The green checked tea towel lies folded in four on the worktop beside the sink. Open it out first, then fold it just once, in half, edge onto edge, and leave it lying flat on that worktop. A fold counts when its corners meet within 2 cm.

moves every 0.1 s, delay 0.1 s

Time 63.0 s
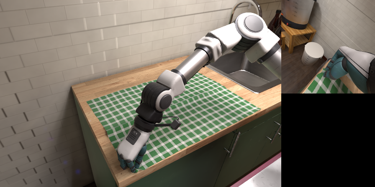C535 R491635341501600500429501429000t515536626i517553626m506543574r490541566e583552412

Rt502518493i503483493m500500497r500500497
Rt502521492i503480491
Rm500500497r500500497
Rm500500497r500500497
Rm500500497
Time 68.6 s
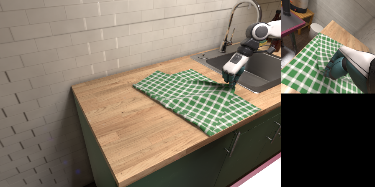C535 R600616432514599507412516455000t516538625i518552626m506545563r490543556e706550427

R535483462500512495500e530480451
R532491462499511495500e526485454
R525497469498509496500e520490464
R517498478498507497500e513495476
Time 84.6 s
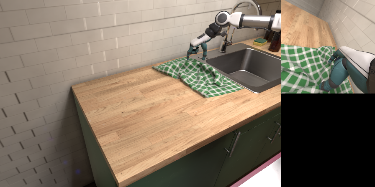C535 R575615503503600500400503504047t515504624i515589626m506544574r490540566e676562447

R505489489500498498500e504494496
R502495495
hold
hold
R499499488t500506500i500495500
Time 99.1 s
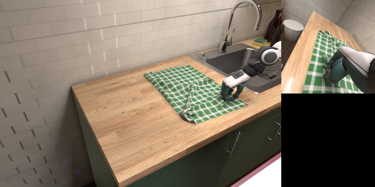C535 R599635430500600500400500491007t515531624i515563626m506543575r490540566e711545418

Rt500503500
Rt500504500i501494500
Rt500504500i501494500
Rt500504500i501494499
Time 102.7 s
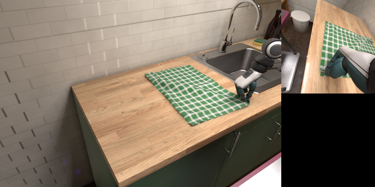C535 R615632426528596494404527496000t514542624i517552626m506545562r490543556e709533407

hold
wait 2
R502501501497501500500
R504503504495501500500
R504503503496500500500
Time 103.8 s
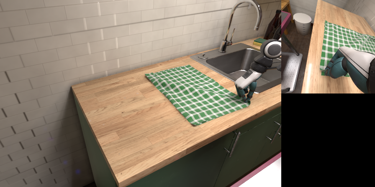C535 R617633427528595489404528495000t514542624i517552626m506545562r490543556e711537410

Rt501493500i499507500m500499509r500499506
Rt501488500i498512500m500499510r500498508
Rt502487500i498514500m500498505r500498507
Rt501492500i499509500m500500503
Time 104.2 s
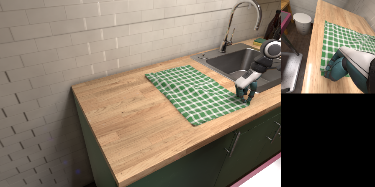C535 R617633427528595489404528495003t514534624i516559625m506544572r490541563e711537410

Ri500503500
Rt500500501
Rt500501500i500499500
Rt500501500
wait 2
R505499499
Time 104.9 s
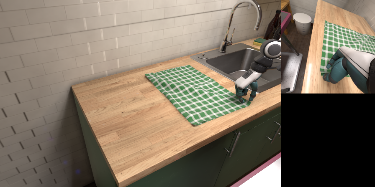C535 R617633427528595489404528495010t515529624i515564625m507544574r490540566e711537410

R510499498
R514499497e514507493
R513499497
R510500498
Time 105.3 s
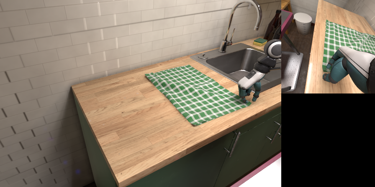C535 R621633427528595489404528495010t515529624i515564625m507544574r490540566e714538407

R506502498
hold
hold
hold
R500488498t500495500i500506500
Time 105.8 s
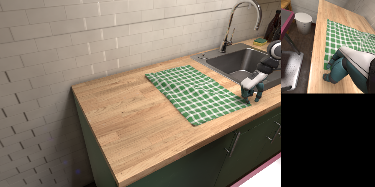C535 R623634426528595489404527495009t515529624i515564625m507544574r490540566e717539406

R499476499i500507500
R495465502
R488460506501501501500i500501500
R475464514502503502500
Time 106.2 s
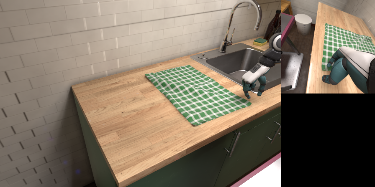C535 R622624427528596490404527495017t515525624i515570625m506544574r490540566e718537403

R463472521504505503500
R455478525505505504500
R454478525505505504500e467489519
R457480525505505504500
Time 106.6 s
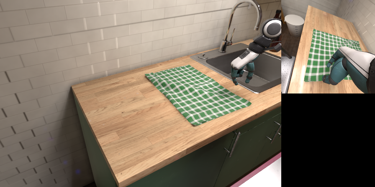C535 R607613436523597493403523503017t515525624i516569625m506544574r490540566e708532406

R459481523505504504500
R468484518504503503500
R477488512503502502500
R489494505
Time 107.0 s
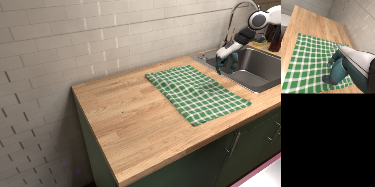C535 R592606446518598497402519509017t515525624i516569625m506544574r490540566e696528412

R496497501501501501500
hold
hold
R503491495t500493500i500506500
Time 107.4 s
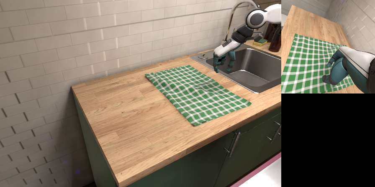C535 R590605447517598498402517510017t515525624i516569625m506544574r490540566e694527412

R506482491t500485500i500515500
R509472486t500486500
R512465484
R514461482
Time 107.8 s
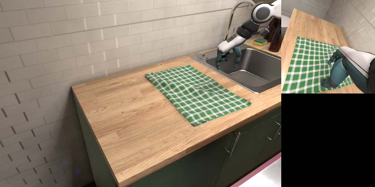C535 R593597443517599498402517510037t515511624i515583625m506544574r490540566e696526408

R512464484e515499484
R509472487
R506481491
R503489494
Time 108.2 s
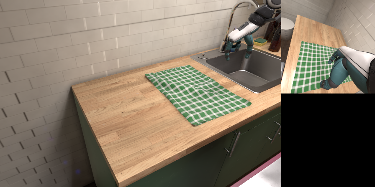C535 R598584438517599498402517510040t515509624i516584625m506544574r490540566e703525401

hold
hold
hold
hold
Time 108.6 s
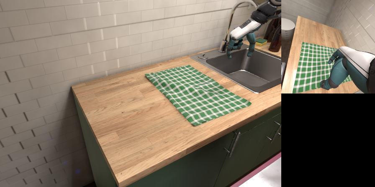C535 R598583437517598498402517510040t515509624i516584625m506544574r490540566e703524399

hold
hold
hold
hold
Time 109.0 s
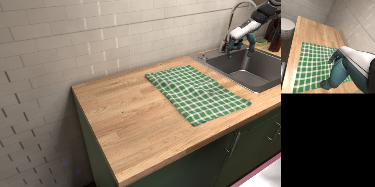C535 R598583437517598498402517510040t515509624i516584625m506544574r490540566e703524399

hold
hold
hold
hold
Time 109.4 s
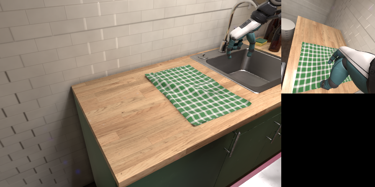C535 R598583437517598498402517510040t515509624i516584625m506544574r490540566e703524399

done
